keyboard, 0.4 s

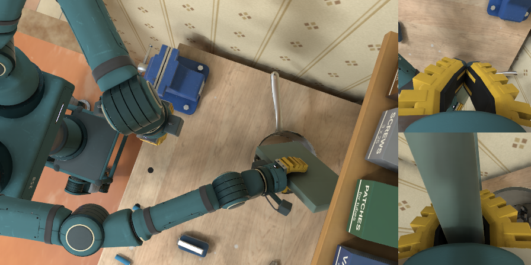R 240 868 -24, 90 38 21, -6 60 -80, 3. L -81 694 73, 10 99 -4, 33 0 94, 0. Camera 1985, -1 100 8, 100 1 0

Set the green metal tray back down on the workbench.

R> a28 r29 s1 k11 q10 j2 x3 L> a27 r61 w38 i1 j2 z34
